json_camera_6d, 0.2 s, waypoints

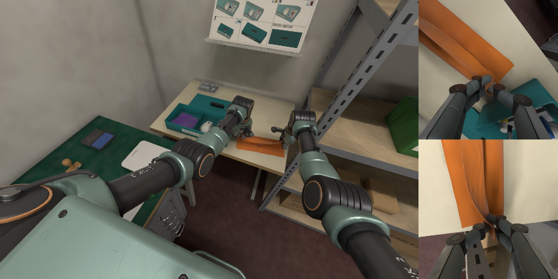R 364 17 812, 13 37 92, 26 -91 33, 0, tips 0 -2 145, 12 4 148, -12 5 147. L 170 -20 843, 17 47 87, -91 40 -3, 0, tips 0 5 145, 12 -2 147, -12 -6 148. Base. Head 22 50. Camera 1490, 0 -64 -77
{"right": {"position": [0.364, 0.017, 0.812], "rotation": [-0.959, -0.192, 0.211, 0.255, -0.907, 0.334], "gripper": 0.000, "thumb": [0.000, -0.002, 0.145], "index": [0.012, 0.004, 0.148], "middle": [-0.012, 0.005, 0.147]}, "left": {"position": [0.170, -0.020, 0.843], "rotation": [0.367, 0.786, -0.497, -0.914, 0.405, -0.035], "gripper": 0.000, "thumb": [0.000, 0.005, 0.145], "index": [0.012, -0.002, 0.147], "middle": [-0.012, -0.006, 0.148]}, "base": [0.000, 0.000, 0.000], "head": [0.383, 0.872]}

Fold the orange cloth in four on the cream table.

{"right": {"position": [0.361, 0.039, 0.820], "rotation": [-0.961, -0.186, 0.204, 0.250, -0.898, 0.362], "gripper": 0.000, "thumb": [0.000, 0.014, 0.137], "index": [0.012, -0.011, 0.140], "middle": [-0.012, -0.008, 0.141]}, "left": {"position": [0.165, 0.005, 0.850], "rotation": [0.332, 0.788, -0.519, -0.931, 0.363, -0.044], "gripper": 0.000, "thumb": [0.000, -0.012, 0.136], "index": [0.012, 0.013, 0.140], "middle": [-0.012, 0.010, 0.140]}, "base": [0.000, 0.000, 0.000], "head": [0.383, 0.872]}
